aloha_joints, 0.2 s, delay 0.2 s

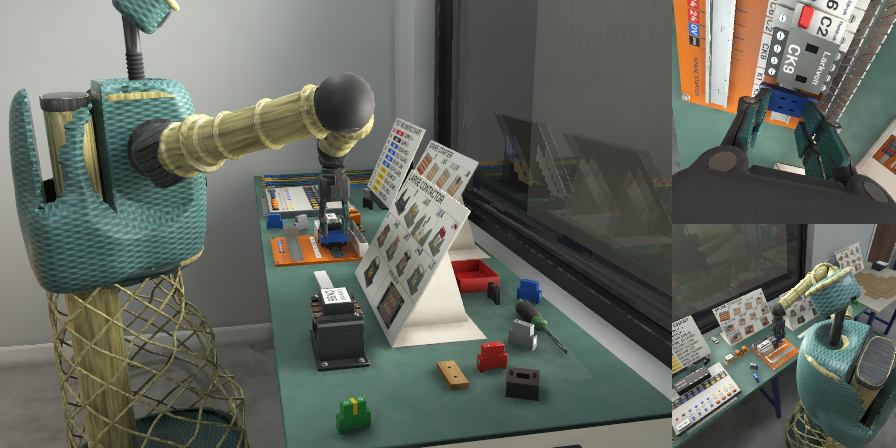R joints 120 58 54 137 94 72 0, 503 -217 80, -1 0 -100, 96 -28 -1, 43. Torso joints 621. Base. Camera -171 -1756 565, 39 88 -27, 91 -41 -3
[2.091, 1.007, 0.939, 2.395, 1.634, 1.254, -0.002, 0.39, 0.621, 0.000, 0.000, 0.000]

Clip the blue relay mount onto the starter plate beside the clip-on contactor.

[2.073, 0.990, 0.936, 2.387, 1.614, 1.231, 0.020, 0.28, 0.621, 0.000, 0.000, 0.000]
